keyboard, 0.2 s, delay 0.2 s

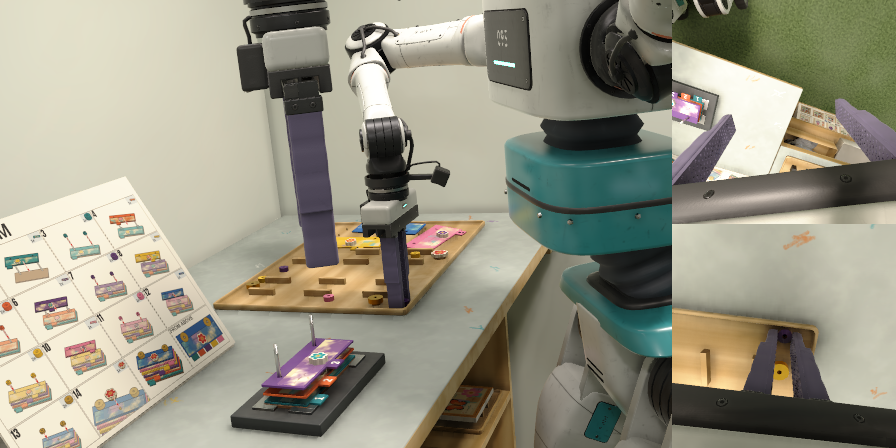R 50 446 1307, 0 100 0, -40 0 -92, 17. L -37 172 704, 0 100 0, 8 0 -100, 128. Base. Camera 462, -3 23 97, 99 11 0

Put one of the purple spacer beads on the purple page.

R> a3 r13 s4 x5
